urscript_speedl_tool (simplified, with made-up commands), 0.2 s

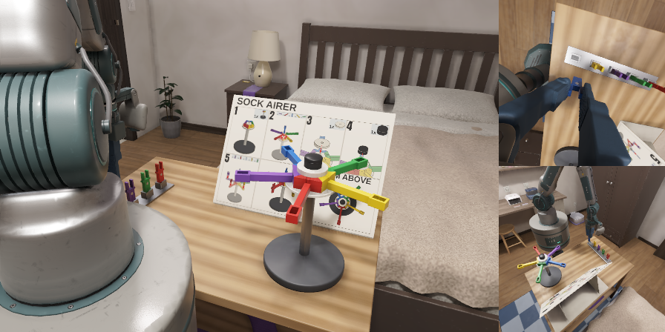R -304 398 738, -1 100 -1, 42 1 91, 21. Camera 543, 1 44 90, 100 -1 0

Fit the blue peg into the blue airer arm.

speedl(in_tool([-0.230, 0.120, -0.108, 0.01, 0.03, -0.45]), a=5)
rq_move(229)
